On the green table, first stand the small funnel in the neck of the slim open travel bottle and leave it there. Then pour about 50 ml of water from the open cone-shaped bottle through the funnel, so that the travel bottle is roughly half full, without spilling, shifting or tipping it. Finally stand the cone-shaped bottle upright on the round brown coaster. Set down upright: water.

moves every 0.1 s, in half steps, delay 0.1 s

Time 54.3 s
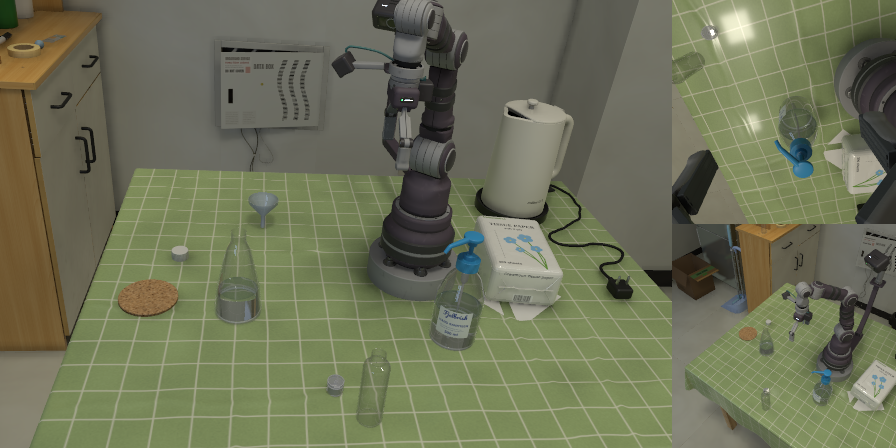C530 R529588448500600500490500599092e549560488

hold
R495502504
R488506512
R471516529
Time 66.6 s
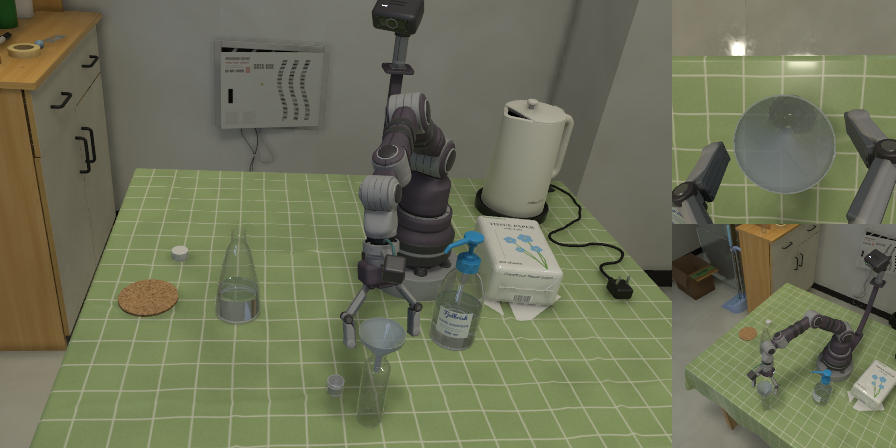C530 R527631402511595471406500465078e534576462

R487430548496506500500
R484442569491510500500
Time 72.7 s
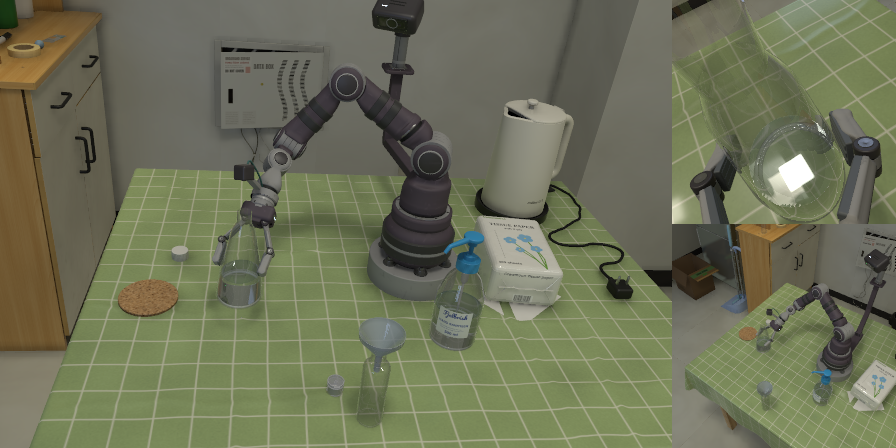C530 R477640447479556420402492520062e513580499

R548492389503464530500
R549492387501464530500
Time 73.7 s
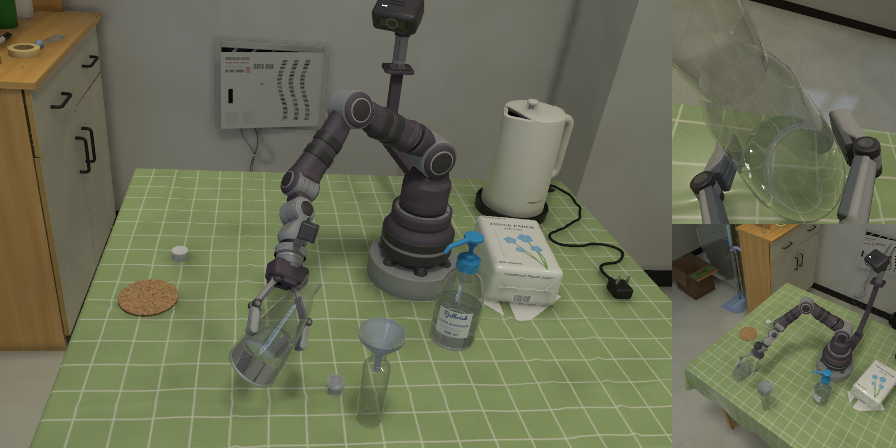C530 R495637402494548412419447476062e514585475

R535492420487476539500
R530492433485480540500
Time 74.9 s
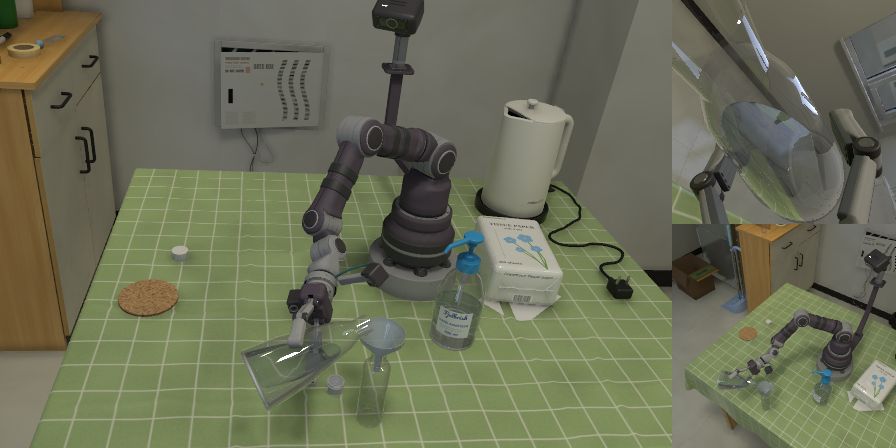C530 R502631388485517402475404487062e518590465

hold
R500498500
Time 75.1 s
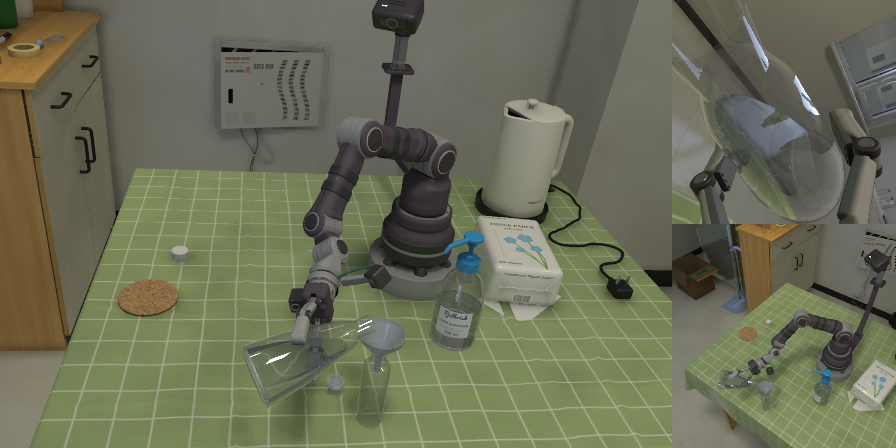C530 R502630388485515402478403489062e518590465

hold
hold
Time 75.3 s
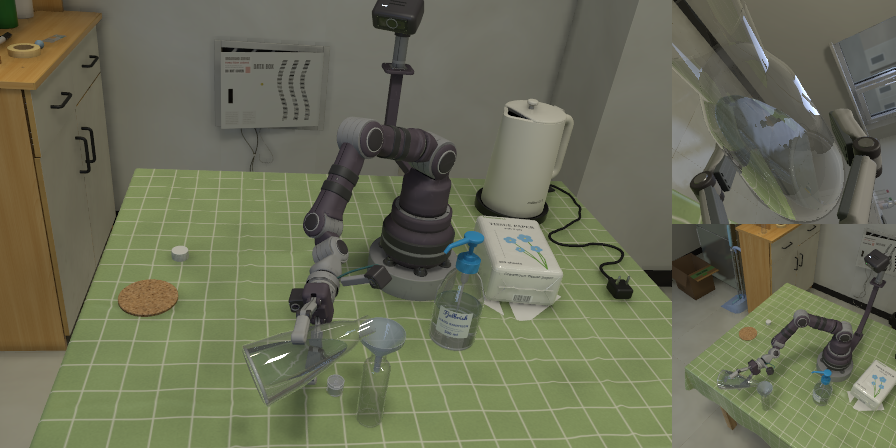C530 R503630388485515402478403489062e518590465

hold
hold
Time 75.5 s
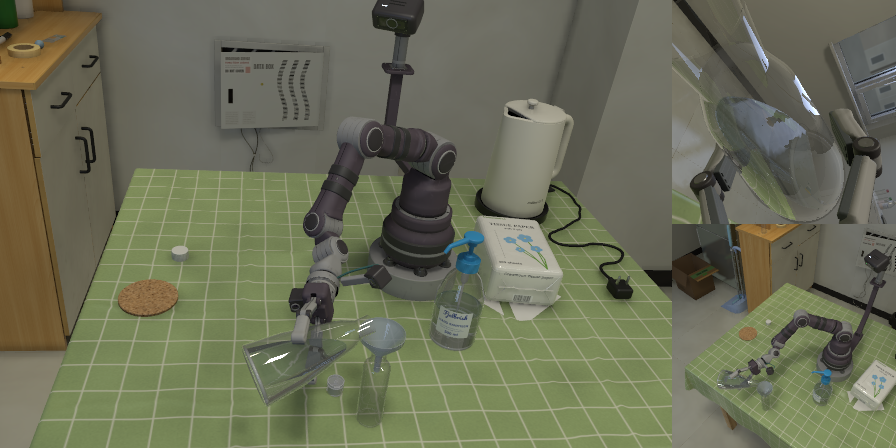C530 R502630388485515402478403489062e518590465

hold
hold
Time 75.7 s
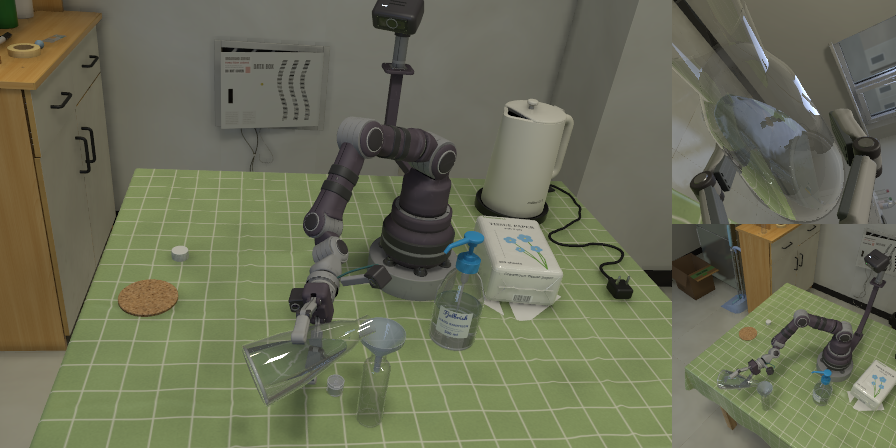C530 R502630388485515402478403489062e518590465

hold
R501496502496498506500
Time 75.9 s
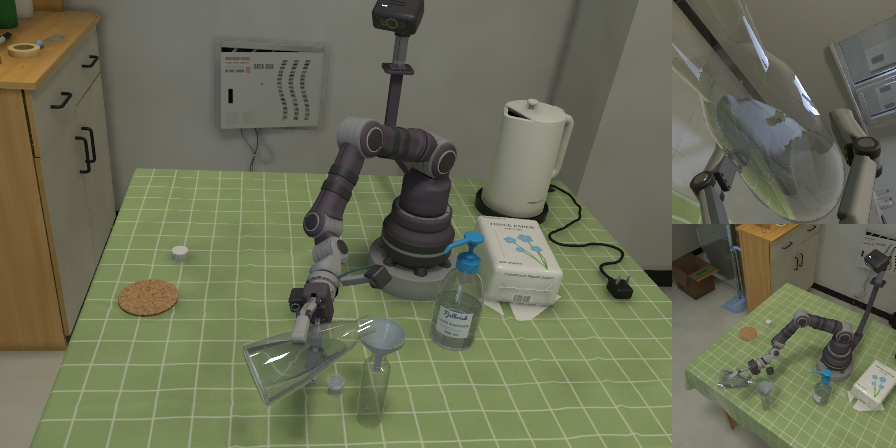C530 R502630388485515402478403489062e518590465

R502492504492494511500
R502490504490494516500
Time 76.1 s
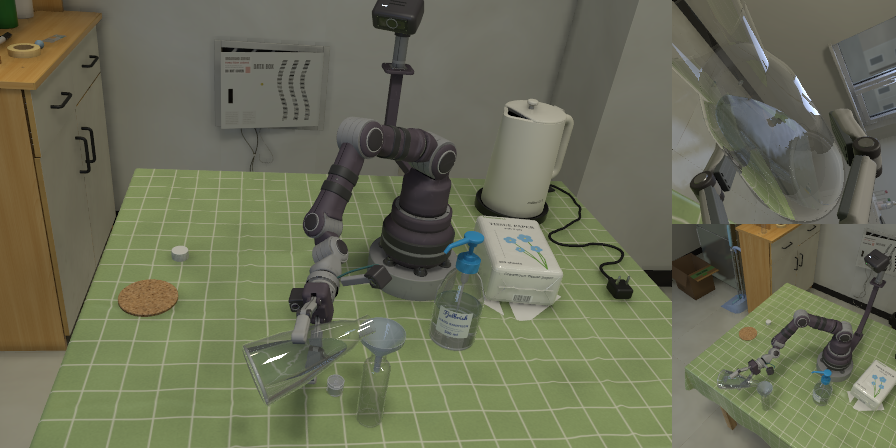C530 R503630388486513402480403490062e518590465

R501488502490496520500
R502486499490498520500
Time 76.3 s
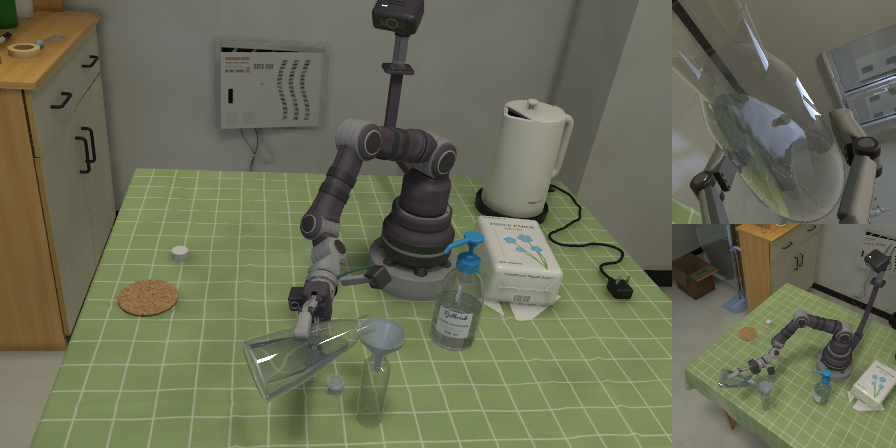C530 R503629389487509401485401493062e518591465

R502486499490500520500
R500488500490500516500
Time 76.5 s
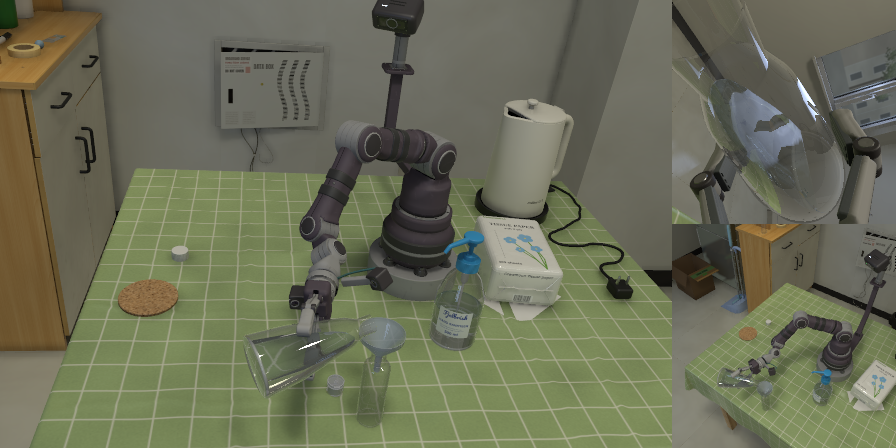C530 R503628389486506401491400495062e518592464

R500490500493500512500
hold
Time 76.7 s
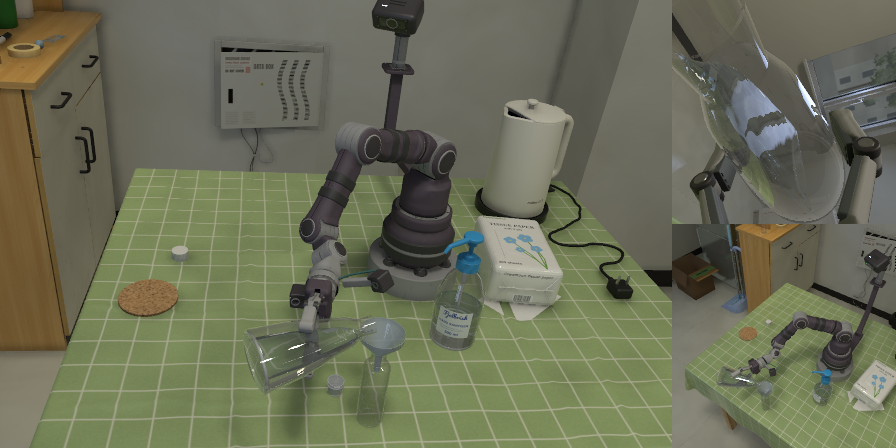C530 R503627389486503401495400498062e518592464

R500496500
hold
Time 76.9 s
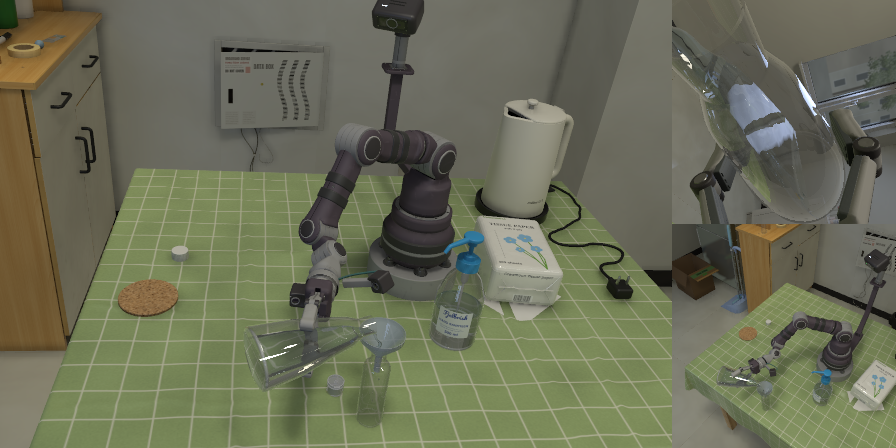C530 R503627389486502401497400498062e518593464

R500498500498500501500
R500498500
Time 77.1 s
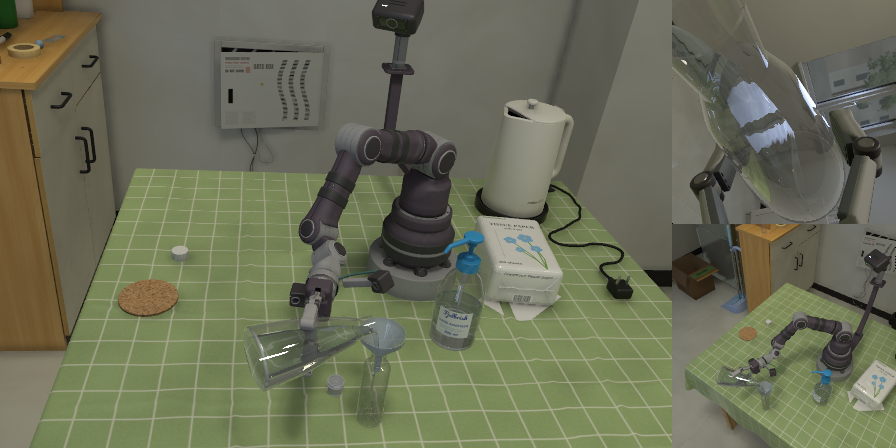C530 R503626389486502401497400499062e518593464

hold
R500498500501500502500
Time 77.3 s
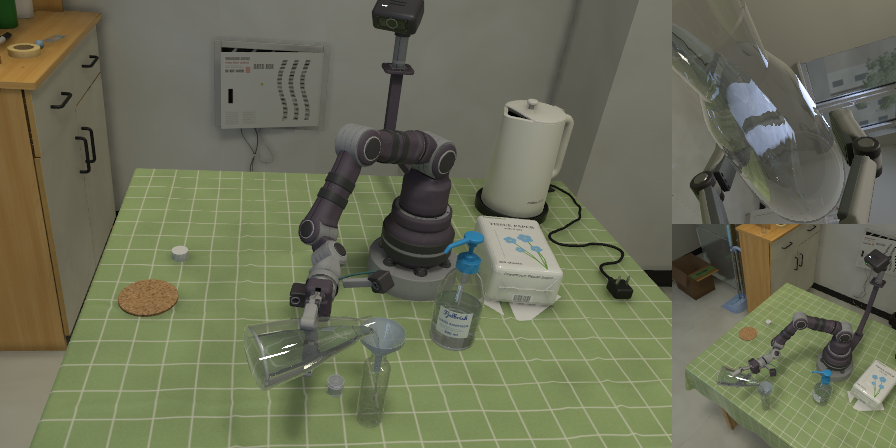C530 R503626389486501401497400499062e518593464

hold
R500498500499500503500
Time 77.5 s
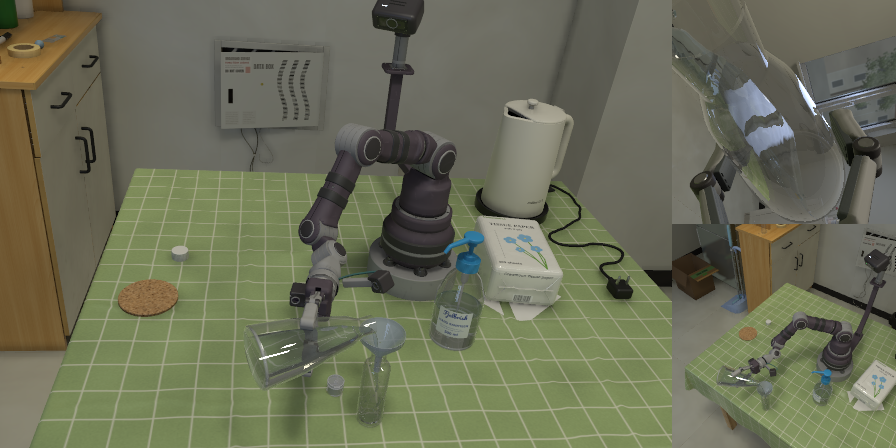C530 R503626389486502401498400499062e518592464

hold
hold
